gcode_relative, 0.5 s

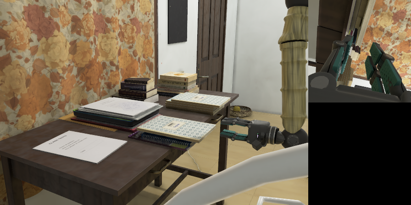R 767 -337 41, 82 -57 0, 0 0 100, 36. Base. Camera 1115 668 426, -7 -96 -27, -100 8 -1

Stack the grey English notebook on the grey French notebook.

G91 G1 X43.0 Y58.9 Z-2.5
